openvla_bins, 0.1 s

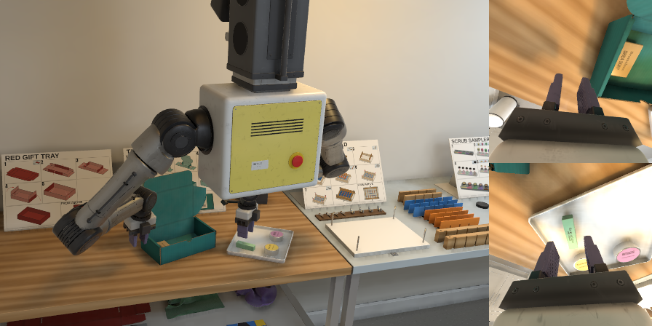R 4 256 1942, -5 94 35, 40 -30 87, 44. L -366 263 1775, -18 85 49, 79 -17 59, 28. Base. Camera 985, 5 -94 -34

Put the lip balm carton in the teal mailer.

128 138 132 128 128 128 120 128 128 128 128 128 128 76 128 128 128
